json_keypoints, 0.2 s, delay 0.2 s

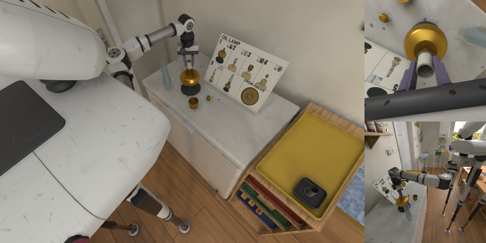R 777 200 197, 0 0 -100, -55 84 0, 30. Base. Camera 131 -335 818, 40 42 -82, 62 -78 -9
{"arm": {"points": [776.4, 200.3, 316.9, 790.3, 178.9, 197.0, 762.7, 221.0, 196.8]}, "base": [0.0, 0.0, 0.000]}

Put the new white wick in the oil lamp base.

{"arm": {"points": [776.3, 200.5, 306.4, 788.1, 182.4, 186.5, 764.9, 217.8, 186.4]}}
